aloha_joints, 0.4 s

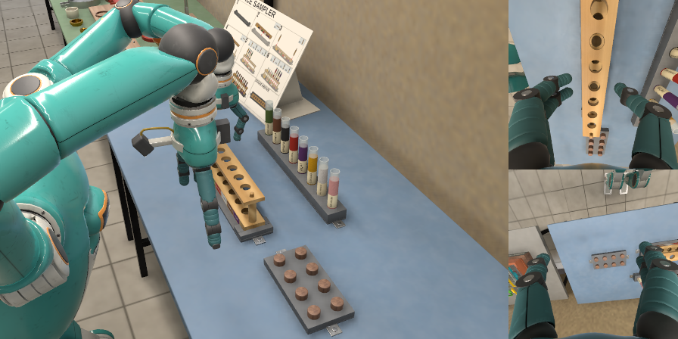R joints 38 147 11 107 -30 95 119, 328 -293 344, 0 0 -100, 0 100 0, 126, tips 0 -75 146, 12 74 147, -12 74 147. L joints 119 70 -78 108 -73 91 71, 469 171 147, -2 0 -100, 99 10 -2, 62, tips 0 40 145, 12 -39 147, -12 -39 147. Torso joints 411. Base. Camera 218 -917 856, 24 78 -58, 95 -30 -1
[2.077, 1.218, -1.361, 1.885, -1.266, 1.590, 1.232, 0.49, 0.000, 0.040, 0.145, 0.012, -0.039, 0.147, -0.012, -0.039, 0.147, 0.662, 2.559, 0.186, 1.861, -0.520, 1.656, 2.073, 1.00, 0.000, -0.075, 0.146, 0.012, 0.074, 0.147, -0.012, 0.074, 0.147, 0.411, 0.000, 0.000, 0.000]

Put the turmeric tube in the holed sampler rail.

[2.079, 1.210, -1.362, 1.881, -1.267, 1.592, 1.236, 0.49, 0.000, 0.040, 0.145, 0.012, -0.038, 0.147, -0.012, -0.038, 0.147, 0.665, 2.552, 0.180, 1.860, -0.526, 1.657, 2.070, 1.00, 0.000, -0.075, 0.146, 0.012, 0.074, 0.147, -0.012, 0.074, 0.147, 0.411, 0.005, -0.011, -0.020]
